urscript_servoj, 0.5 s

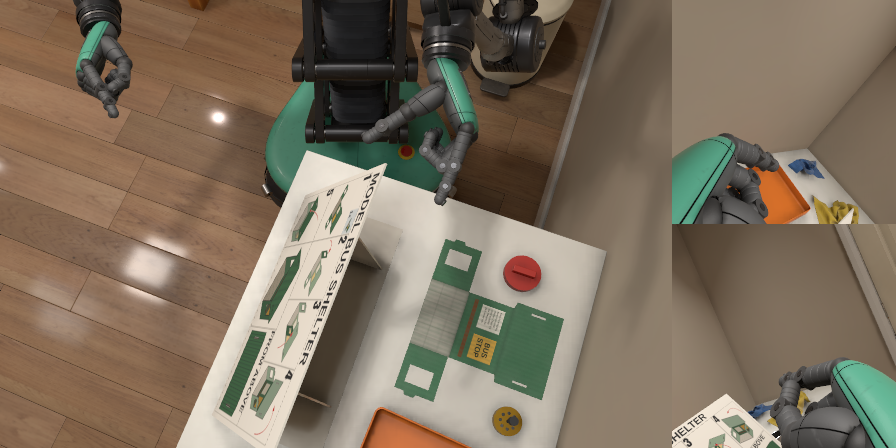R joints -27 8 46 142 95 -46 9, 373 -307 284, 61 75 -27, 77 -48 42, 0, tips 33 78 94, 28 106 124, 6 40 64, -10 38 59, -22 38 55. L joints 32 13 -23 137 -6 -82 102, 523 77 384, 70 -66 -29, -69 -72 -4, 72, tips 15 12 123, 15 -105 124, 6 -44 74, -10 -40 66, -22 -39 59. Torso joints 258. Base. Camera 820 31 1049, -31 -5 -95, -3 100 -5
servoj([-0.4726, 0.1483, 0.8006, 2.4830, 1.6562, -0.7958, 0.1629]) # right
rq_move(255) # right
set_thumb([0.033, 0.078, 0.094]) # right
set_index([0.028, 0.106, 0.124]) # right
set_middle([0.006, 0.040, 0.064]) # right
set_ring([-0.010, 0.038, 0.059]) # right
set_little([-0.022, 0.038, 0.055]) # right
servoj([0.5585, 0.2289, -0.4027, 2.3856, -0.1027, -1.4272, 1.7762]) # left
rq_move(64) # left
set_thumb([0.015, 0.012, 0.123]) # left
set_index([0.015, -0.105, 0.124]) # left
set_middle([0.006, -0.044, 0.074]) # left
set_ring([-0.010, -0.040, 0.066]) # left
set_little([-0.022, -0.039, 0.059]) # left
set_torso([0.258])
set_base([0.000, 0.000, 0.0000])

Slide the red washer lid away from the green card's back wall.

servoj([-0.5756, 0.2096, 0.7344, 2.4468, 1.8081, -0.7356, -0.2341]) # right
set_index([0.029, 0.111, 0.122]) # right
set_middle([0.006, 0.041, 0.064]) # right
servoj([0.5445, 0.3401, -0.3932, 2.3619, 0.0287, -1.3967, 1.6296]) # left
rq_move(123) # left
set_thumb([0.015, -0.002, 0.124]) # left
set_index([0.015, -0.086, 0.118]) # left
set_middle([0.006, -0.043, 0.075]) # left
set_little([-0.021, -0.039, 0.059]) # left
set_base([0.000, 0.000, -0.0001])
